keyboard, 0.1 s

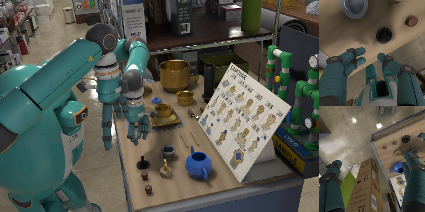R -141 413 684, 0 100 0, 14 0 99, 126, tips 0 -75 146, 12 74 147, -12 74 147. L -119 629 953, -1 100 1, -44 0 -90, 24, tips 0 20 145, 12 -21 146, -12 -21 146. Base. Camera 727, -3 46 89, 100 7 0

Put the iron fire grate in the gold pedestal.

L> d1 f6 s11 x6 thumb 0 3 2 index 0 -1 1 middle 0 -2 1
